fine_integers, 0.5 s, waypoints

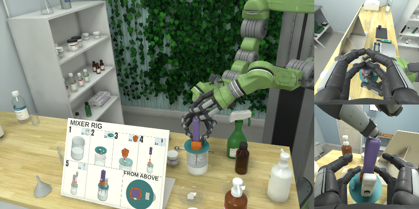R 795 23 196, 78 59 -21, 62 -77 13, 69, tips 19 -41 146, 18 45 145, -18 21 146, -18 -21 146. L 801 15 287, 53 -64 -56, -77 -63 -1, 0, tips 18 5 146, 18 -8 146, -18 -7 145, -18 6 145. Base. Camera 1424 572 769, -56 -69 -47, -75 66 -7
79470,2270,19608,-20470,-8493,-17375,6931,1857,-4063,14627,1842,4469,14460,-1842,2135,14564,-1842,-2101,14568,80076,1546,28712,22313,-10654,11915,0,1822,464,14586,1842,-837,14582,-1842,-683,14480,-1842,617,14474,0,0,0

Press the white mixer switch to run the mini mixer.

79490,2296,19424,-20534,-8613,-17391,6980,1857,-4060,14632,1842,4417,14445,-1842,-2356,11677,-1842,2340,11736,80162,1590,27338,22343,-10737,11670,14,1821,209,14482,1842,-452,14466,-1842,-346,14395,-1842,392,14398,-2,-1,0
